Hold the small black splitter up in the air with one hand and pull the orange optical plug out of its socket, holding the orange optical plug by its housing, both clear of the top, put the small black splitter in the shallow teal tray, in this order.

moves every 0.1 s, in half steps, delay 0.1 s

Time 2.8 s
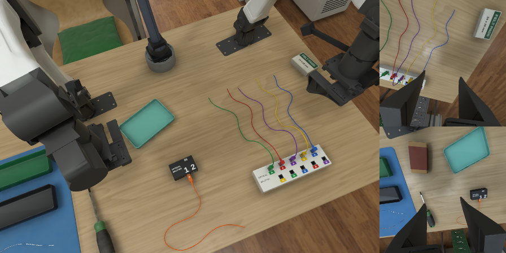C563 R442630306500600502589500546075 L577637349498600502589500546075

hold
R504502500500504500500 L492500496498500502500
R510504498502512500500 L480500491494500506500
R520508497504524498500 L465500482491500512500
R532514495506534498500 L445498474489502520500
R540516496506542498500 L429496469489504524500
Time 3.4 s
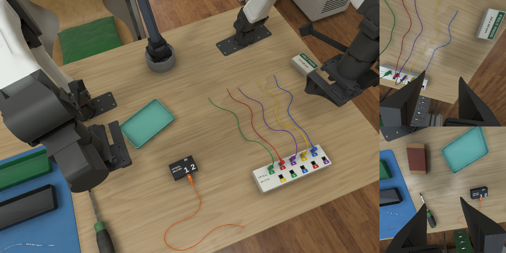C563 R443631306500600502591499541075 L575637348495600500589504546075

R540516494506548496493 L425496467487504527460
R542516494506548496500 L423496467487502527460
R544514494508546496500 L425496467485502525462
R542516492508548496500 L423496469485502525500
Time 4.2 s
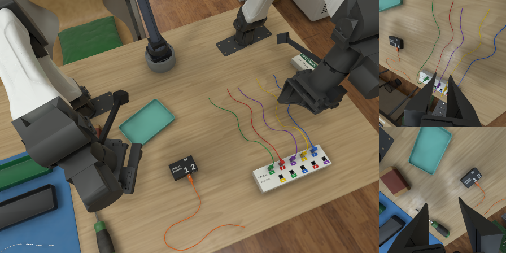C563 R457636305507599509599494488068 L550637337466593485584537540028

R540524498510548498500 L425490467487502525500
R540526498510546498500 L425490465487502525500
R540524496510546498500 L425490467485502527500
R542524496508546496500 L425494467485502527500
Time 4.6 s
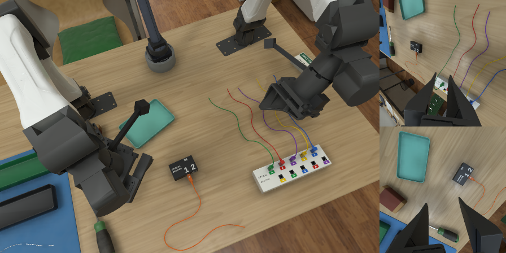C563 R463639304511599511592495460068 L538635331452585479577552535028

R542524496508548496500 L425494469485504527500
R540526496508548498500 L425492469487504525500
R540526496508548498500 L423490469487502525500
R540528496508546498500 L423490469485502527500
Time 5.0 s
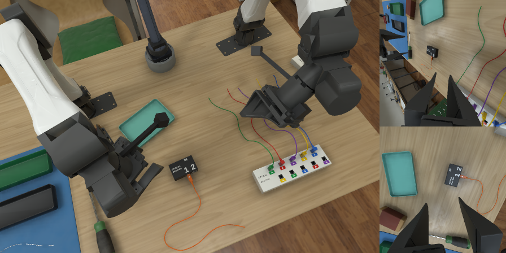C563 R470643303516598512577495436068 L525635326439574473569567529028

R540532496508546496500 L423494469485502527500
R538536496508544496500 L427494471487504525500
R536542496508542498500 L433492473487504523500
R530542497508534498500 L445492478489502520500
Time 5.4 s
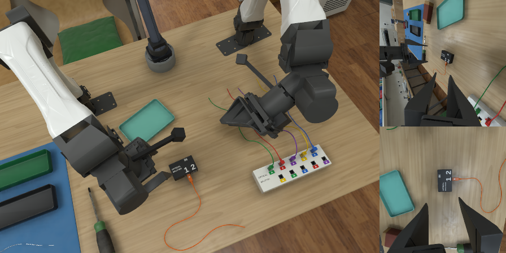C563 R478649301521597511554498416068 L511633320427560468557580521028

R522540499506526498500 L459498484493502516500
R514532499504518498500 L474500491
R508522500 L486500495
hold
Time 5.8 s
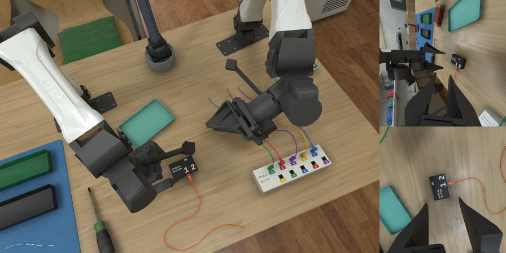C563 R481654301524597510542499409068 L505632317422553466550585517028

hold
R502506504
R504518510500496498500
R503534514498494498500
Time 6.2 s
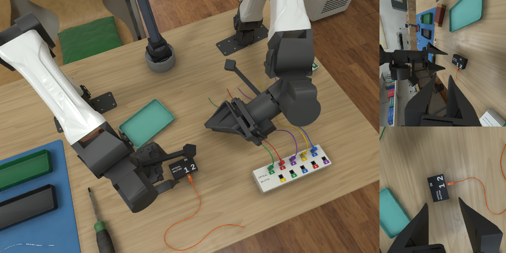C563 R481655301524597510540499409068 L505632317422553466550585517028

R501548516496492496500
R501554512496494496500
R500554508
R500548504500496498500
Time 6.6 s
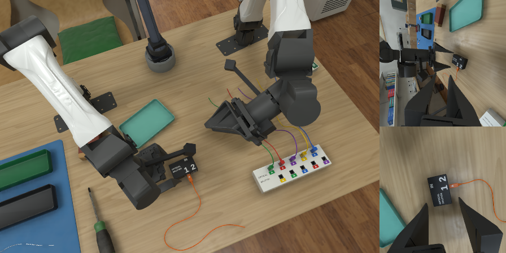C563 R482663303526596508543496410068 L505632317422553466550585517028

R500536504
R502526504500496500460
R502516504500498500460
R500512502500500500460
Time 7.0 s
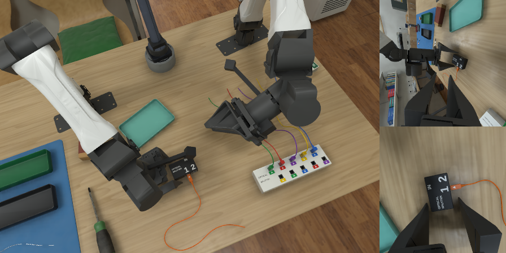C563 R482668303526596508545496411055 L505632317422553466550585517028

R500508502500500500460
R500508504500500500490
R500508504502500502490
R498510504502500502490
hold
R500508504
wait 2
R500488506502498500500 L494506498502502504500
R500466510502498496500 L494506494504502504500
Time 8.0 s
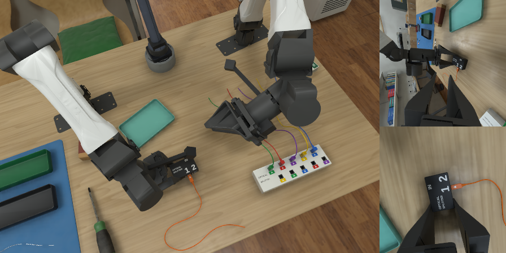C563 R482668303527596508544495411044 L505632317422553466550585517028

R499444520505492484500 L493510488506504504500
R503428528507488470500 L489510482506506504500
R503426530510484460500 L485510479506506504500
R497436532512484458500 L483512481504506504500
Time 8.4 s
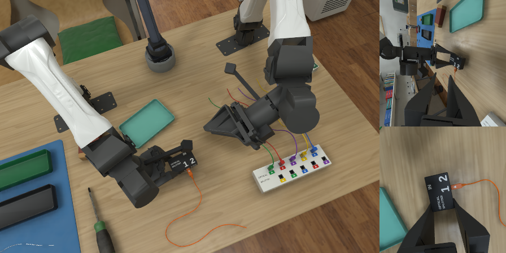C563 R482662306532594512547495412044 L504634315421552469549585518028

R495446534512484458500 L479514483504506502500
R494450536514484459500 L477516485
R497454532512484460500 L476516489
R499460526510486464500 L478514491
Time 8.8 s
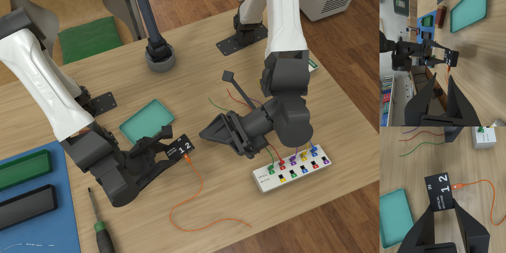C563 R481653311551583522553490416044 L501636312419552472548586519028

R499466520507490470500 L482512491
R499474516505492478500 L486510493
R500482510
hold
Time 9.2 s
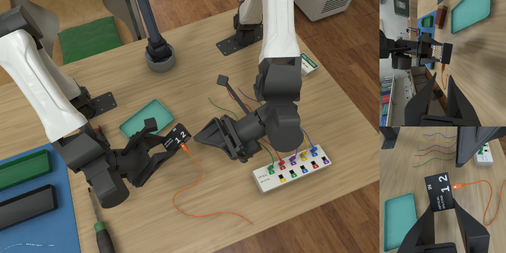C563 R480648315562572530557485419044 L498637311419551472548586518028

R500492502500500494500
hold
hold
L480516497506498500500
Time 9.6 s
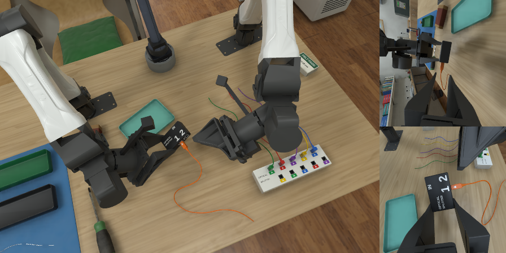C563 R480647315564571531557484419044 L498637311419551472548586518028

L464524496510496500500
L454530496510494500500
L456528494508496500494
L464526492
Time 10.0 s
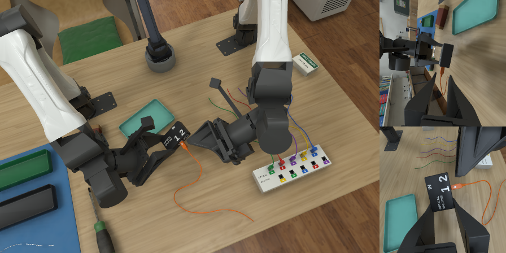C563 R480647315564571531557484419044 L493639310419552473547585522028

L474522495504498500500
hold
hold
hold
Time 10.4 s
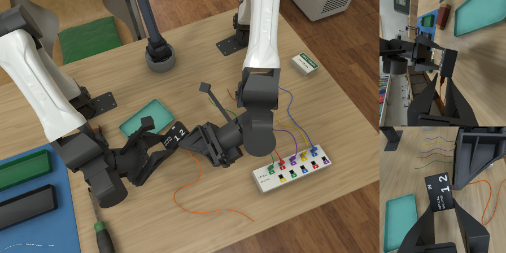C563 R480647315564571531557484419044 L488642309419552473547585524022

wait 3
L498508500502500498478
hold
hold
L498506500
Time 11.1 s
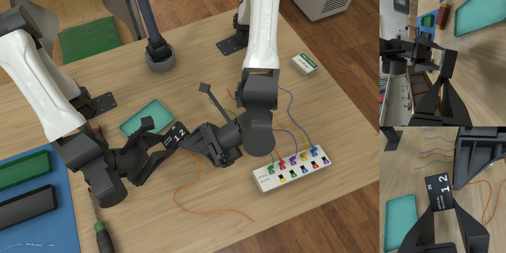C563 R480647315564571531557484419044 L488642309419552473547585524008

R500494504502498498500 L500506496500498498500
R495498512504496500500 L507506486496496498500
R491500518508496502500 L513504479492494496500
R485502525510494504500 L517504471488492493500
R481506533512492507500 L526502461484490491500
R478508539516492509500 L530500453480486489500
R474510545518490511500 L536498445478484489500
R472512551519490513500 L541496440476482489500
R468512557521488513500 L545494434473482487500
R467514561521488513500 L549490428471480487500
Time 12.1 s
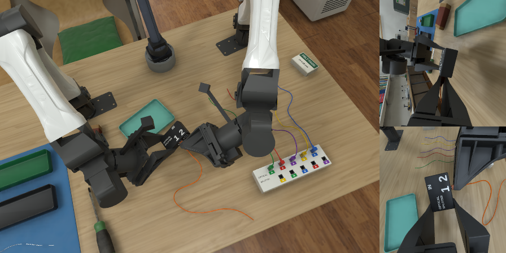C563 R480647317562571532558485420044 L489642308420552471547585524008

R465516563521488515500 L553490424469478485500
R474510549518490511500 L545488438474482489500
R487500525510492504500 L520490465
hold
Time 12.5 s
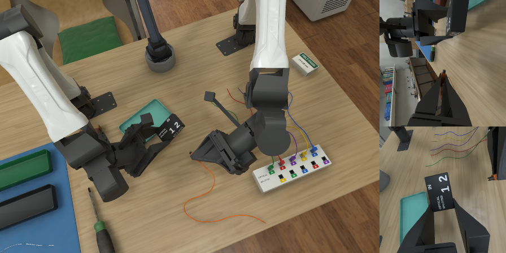C563 R476650324556572541562497421044 L496642300426553458550585519008

R500498506502498500500 L500496490
hold
hold
hold
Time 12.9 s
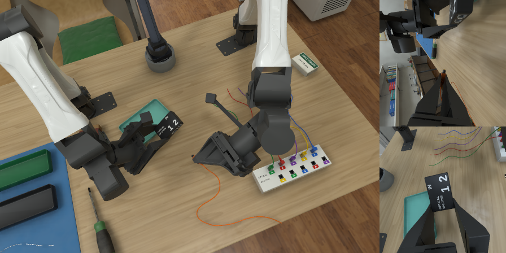C563 R475650325555572543563499422044 L497641299426552457550585517008

hold
hold
hold
hold
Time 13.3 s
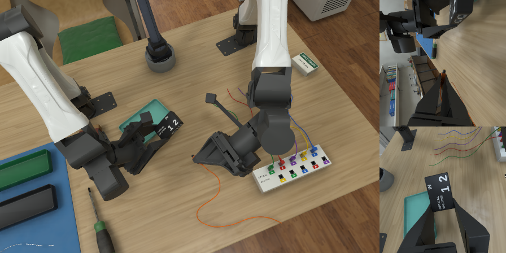C563 R475650325555572544563499422044 L496641299426552457550585517008

hold
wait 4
R498498504498498502500 L500504492502492496500
R494498506498498504500 L500508492510486494500
R488500509494498506500 L498514494518480495500
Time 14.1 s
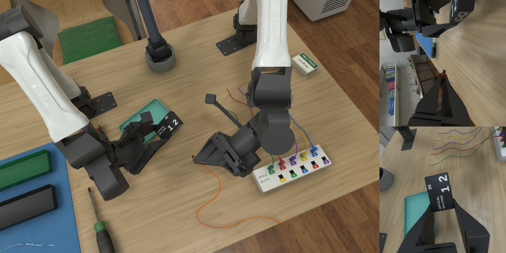C563 R474650326554572544564499423044 L497641298428553456550584519008

R483500513492498508500 L494516498526474495500
R477502515491498512500 L492518498530472493500
R475502517491498512500 L492518500534470493500
R473504517491498512500 L492518498534468493500
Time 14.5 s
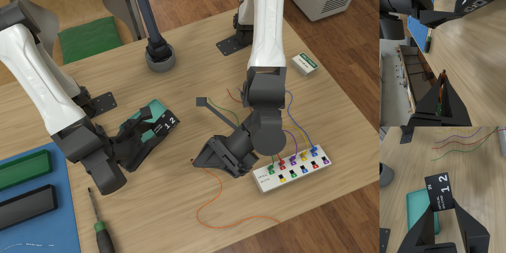C563 R471650327549577541564500423044 L496645298437563455549578539008

R473504517491498512500 L494518498534468493500
R475504515491498514500 L494522498534468493500
R477504515491498514500 L494526498534468493500
R477504515491498514500 L492526498534468493500
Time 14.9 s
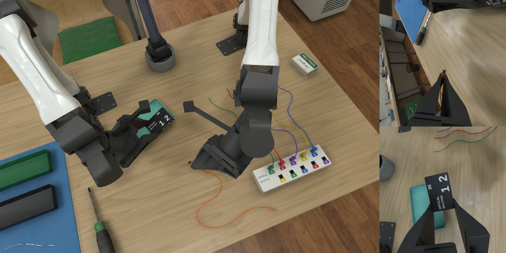C563 R467652329542583537565500424044 L495647297447573457542566562008

R477504515491498512500 L492526500534468493500
R477506515491498512500 L492524500534468495500
R475506515489500512500 L492524500534468495500
R475506515489500514500 L492524500534468493500
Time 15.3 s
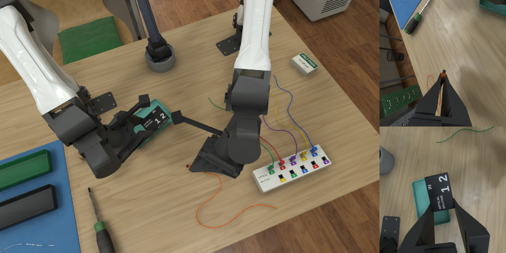C563 R463653332535588532566501425044 L494651297457583464530551581008

R475508515491498514500 L494526502534470493500
R475508515491498514500 L494526502534470493500
R475510515491498512500 L494526502534468493500
R475512515491498512500 L494528502534468493500
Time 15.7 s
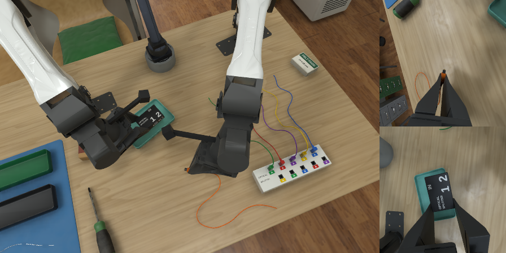C563 R459654334527592527567502425044 L493655298466591475516532593008

R477516515491498512500 L494530502534468493500
R479522515491498512500 L492532502532472495500
R481524513494500510500 L492530502528474495500
R486524509496500506500 L492528502522480497500
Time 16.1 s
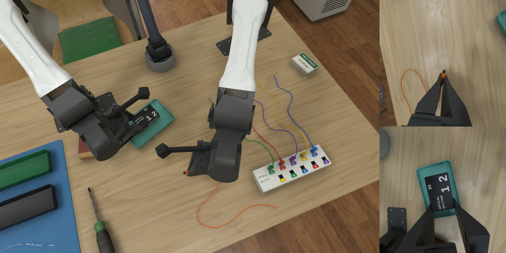C563 R455657336521595522567503426044 L492660298472595487500513599008

R490518506498500504500 L494522500516484497500
R496512504
R500504502 L498508498
hold
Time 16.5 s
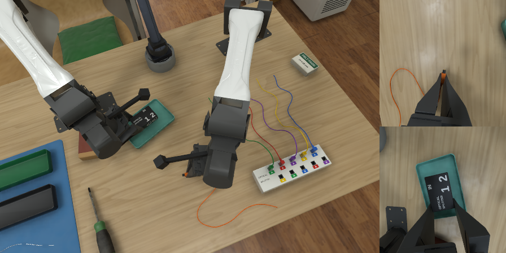C563 R453660337518596521567504426044 L491663298474596494491504600008

hold
R502512502 L498514500
R502522504498498498500 L498524500
R504532506 L498534500
R506534506500498498500 L498538502504498498500
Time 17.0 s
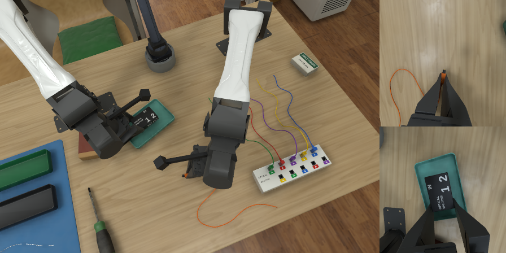C563 R453663337518596521568503426044 L491664298474596493491505599008

R504532506500498498500 L498536502
R504528506500498498500 L498532502
R502520504 L500526502
R502516504 L500520500502500500500
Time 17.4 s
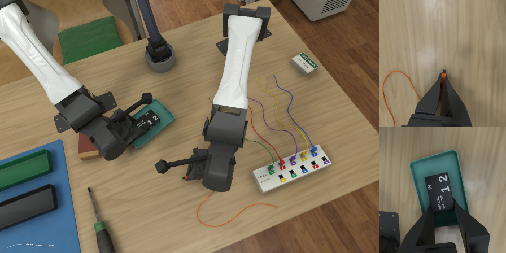C563 R454667338520596520568501427044 L491669298474596494490504599008

R498516506502498502500
L496518502
hold
hold
R490516504500500506512 L500518502502500500518
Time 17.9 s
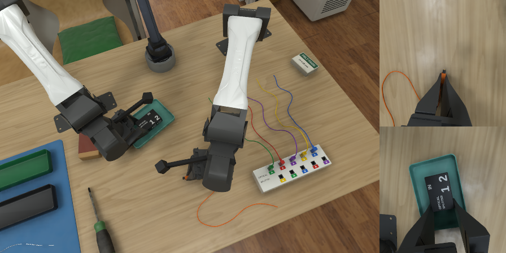C563 R456667338522595521569500428044 L491669298474596494490504599008

hold
hold
R490512504
R490502504 L500510510
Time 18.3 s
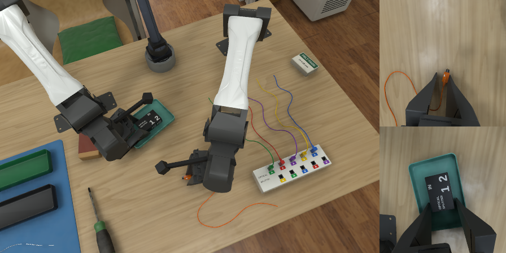C563 R455668338522595520569500427056 L491668296474596492490506599026

R492484504 L500492510
R486454505 L499464516
R482422503 L503432520
R476408505498498502519 L507414526502502500540
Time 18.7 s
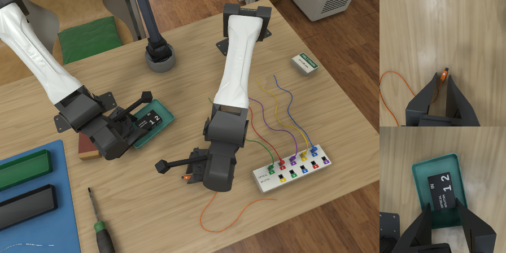C563 R454665339520596522569502427056 L491667298474596494490503599026

R466414509 L509406532498502500540
R461430512 L509416534496502500540
R465448513 L507434530496500500526
R476464509 L505458524
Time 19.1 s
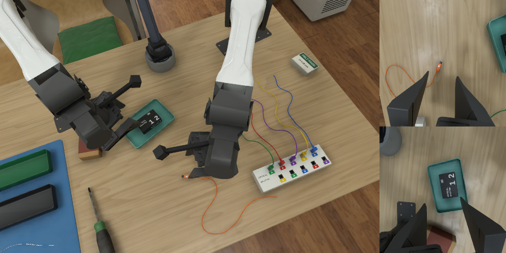C563 R449651340519596522569502428075 L493654303475597495491502600067

hold
hold
hold
hold
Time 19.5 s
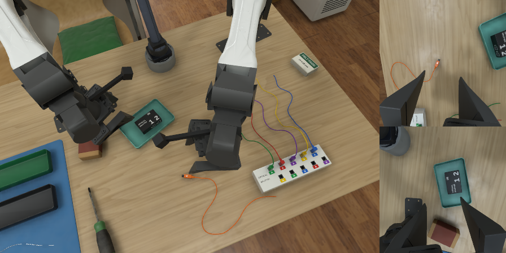C563 R447647342519596522569503428075 L493649305474596494491504599075

hold
hold
hold
hold
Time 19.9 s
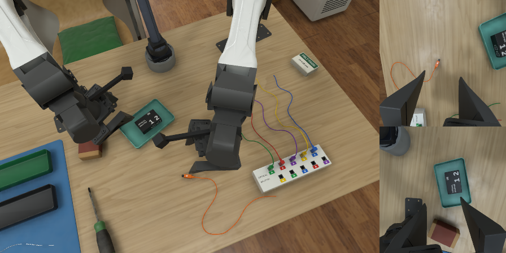C563 R447647342519596522569503428075 L493649305474596494491504599075

hold
hold
hold
hold
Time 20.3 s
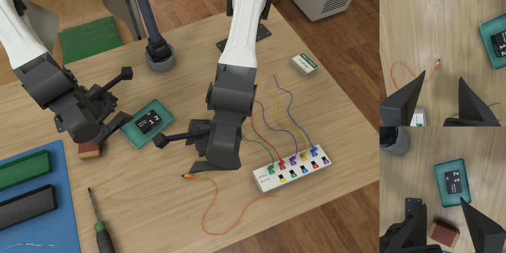C563 R447647342519596522569503428075 L493649305474596494491504599075

hold
hold
hold
hold
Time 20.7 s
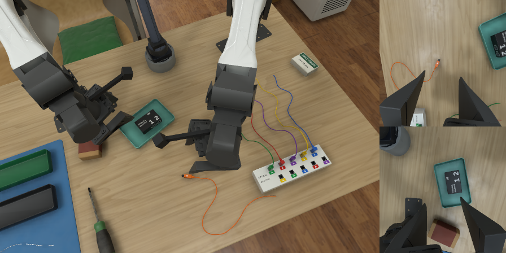C563 R447647342519596522569503428075 L493649305474596494491504599075

hold
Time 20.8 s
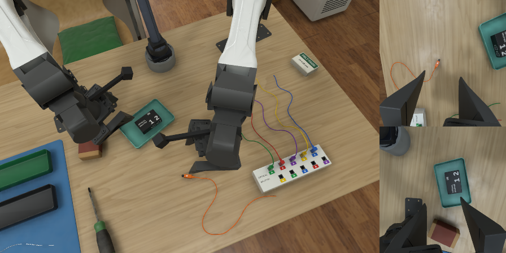C563 R447647342519596522569503428075 L493649305474596494491504599075

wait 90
L502498506502500500500
hold
hold
hold
hold
hold
hold
hold
hold
hold
hold
hold
hold
hold
hold
hold
hold
hold
hold
hold
hold
hold
hold
hold
hold
hold
hold
hold
hold
hold
hold
hold
hold
hold
hold
hold
hold
hold
hold
hold
hold
hold
hold
hold
hold
hold
hold
hold
hold
hold
hold
hold
hold
done
